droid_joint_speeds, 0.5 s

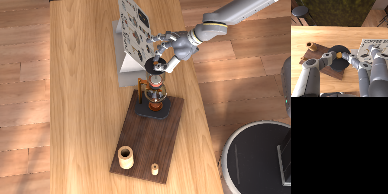R joints 52 12 54 122 -32 8 108, 674 3 350, 70 7 -71, 11 -99 0, 16, tips 0 -22 175, 30 95 176, 0 17 177, -30 94 176. Torso joints 859. Camera 666 989 1648, 3 -54 -84, -100 -4 -1

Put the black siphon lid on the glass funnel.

[0.02, 0.00, 0.02, 0.00, 0.01, 0.01, -0.01, 0.87, 0.000, -0.023, 0.006, 0.000, 0.000, 0.000, 0.000, 0.032, 0.011, 0.000, 0.000, 0.000, 0.000]
